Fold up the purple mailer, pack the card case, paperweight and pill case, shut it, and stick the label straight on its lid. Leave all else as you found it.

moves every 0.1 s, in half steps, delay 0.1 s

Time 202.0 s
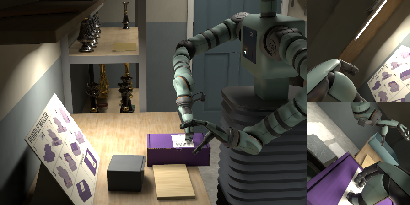C517 R536638591499600500503500400027t516521604i518562605m503561605e536571685 L530616529411542485542591507080t512510603i518411604m504410605e625566515

R573462490503486518500t498496500
R593488485503482524500t497499500
R599500486502480528500
R593500487502480526500
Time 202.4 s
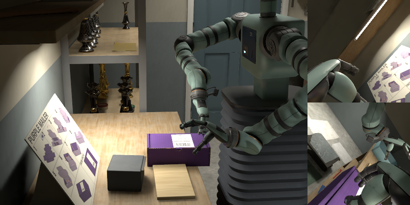C517 R552632589483599500514503401032t514517604i518562605m503561605e537568679 L530616529411542485542591507080t512510603i518411604m504410605e625566515

R556498493501488516500
R520498499
hold
hold
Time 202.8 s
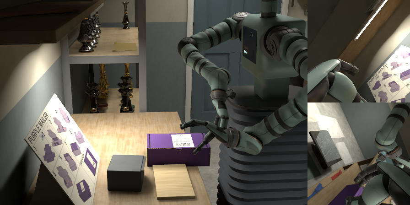C517 R562633587474596499521505402032t513517604i518562605m503561605e539569675 L530616529411542485542591507080t512510603i518411604m504410605e625566515

hold
hold
hold
L504498502
hold
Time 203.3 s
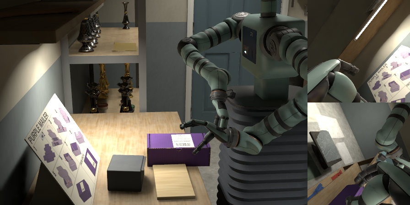C517 R562633587474596499521505402032t513517604i518562605m503561605e539569675 L530616529411542485542591507080t512510603i518411604m504410605e625566515

hold
L502496502
hold
R502516502
R502550502e518554505
R496568502e528574508
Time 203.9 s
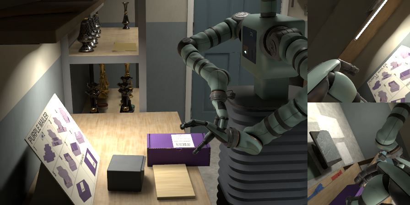C517 R561636588474596499521505402032t513517604i518562605m503561605e540574676 L530616529411542485542591507080t512510603i518411604m504410605e625566515

R482568503e529570512
R470550504e521550513
R464522504
R460502502
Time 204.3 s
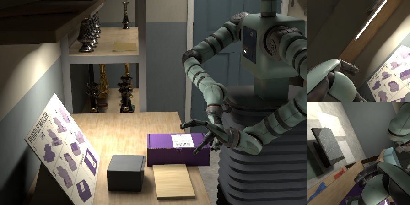C517 R556649588474597500521505402032t513517604i518562605m503561605e544584679 L530616529411542485542591507080t512510603i518411604m504410605e625566515

R458496504
R458496504
R458496504 L502496502
R458496504
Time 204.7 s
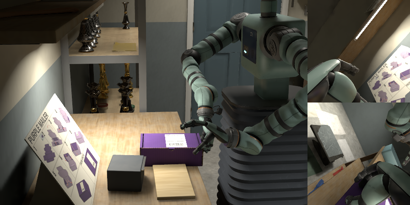C517 R547649588474597499521505402032t513517604i518562605m503562605e542581679 L530616529411542485542591507080t512510603i518411604m504410605e625566515

R460498504t499499500
R482482507m501500500
R519452513t498499500
R535428524t499500500
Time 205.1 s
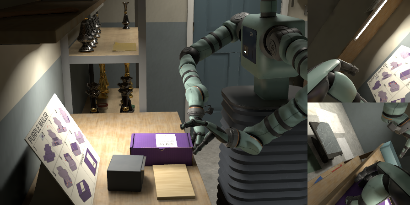C517 R541647588474597499521505402032t513517604i518562605m504562605e540578681 L530616529411542485542591507080t512510603i518411604m504410605e625566515

R524418533500502500500
R505426548498510496500t501500500m499500500
R484448567496522494500
R469464580494530494500
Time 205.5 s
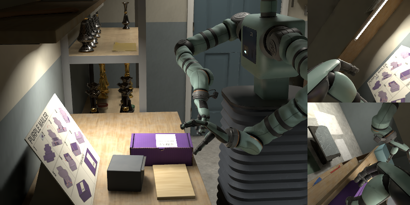C517 R544631597475597499516503401032t512517604i518562605m504562605e534572693 L531616529411542485542591507080t512510603i518411604m504410605e625566515

R465474584494534492500
R465478586492534492500
R465478586492534492500
R465478586494534492500
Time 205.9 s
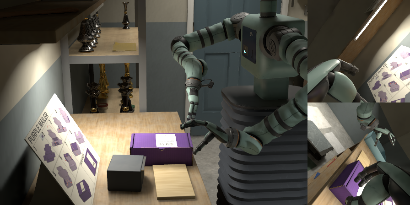C517 R536626615481598499491497400032t513517604i518562605m503562605e533572713 L530616529411542485542591507080t512510603i518411604m504410605e625566515

R463480586494536492500
R472484568496528494500
R490492533
R500496508
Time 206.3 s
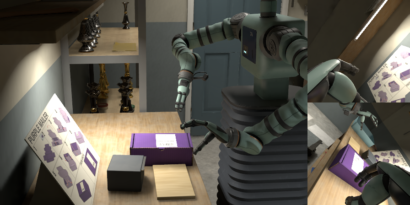C517 R529622630486599499469495405032t513517604i518562605m503562605e535571726 L531616529411542485542591507080t512510603i518411604m504410605e625566515

hold
R502498500
hold
hold
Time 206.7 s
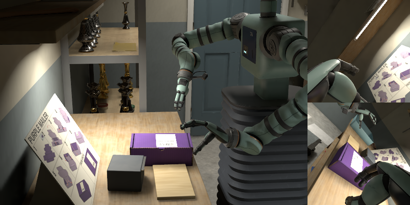C517 R529622630486599500469495405032t513517604i518562605m503562605e535571726 L530616528411542485542591507080t512510603i518411604m504410605e625566515

hold
hold
hold
hold
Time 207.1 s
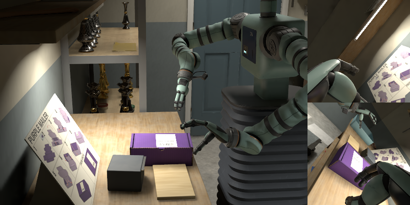C517 R529622631486599500469495405032t513517604i518562605m503562605e535571726 L530616529411542485542591507080t512510603i518411604m504410605e625566515

hold
hold
hold
hold
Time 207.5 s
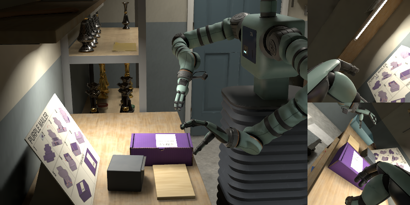C517 R529622630486599500469495405032t513517604i518562605m503562605e535571726 L530616529411542485542591507080t512510603i518411604m504410605e625566515

hold
hold
hold
hold
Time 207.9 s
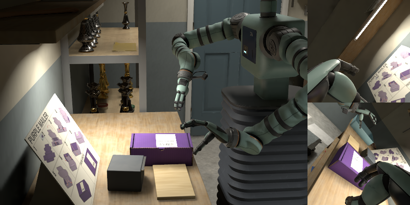C517 R529622630486599500469495405032t513517604i518562605m503562605e535571726 L530616529411542485542591507080t512510603i518411604m504410605e625566515

done
